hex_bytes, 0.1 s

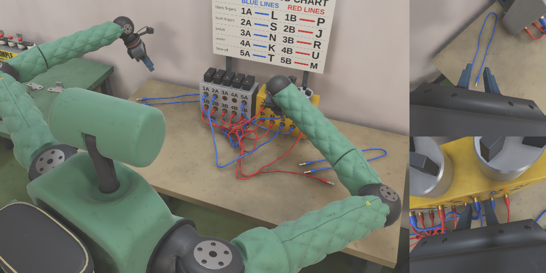R 269 957 1257, 20 87 45, 91 0 -41, 27. L -263 896 1537, 42 91 8, 20 0 -98, 27. Base. Camera 1076, -2 65 76, 100 3 0

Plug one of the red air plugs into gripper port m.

8047FD7B080380F7FEC10800800800800800800C07800800800
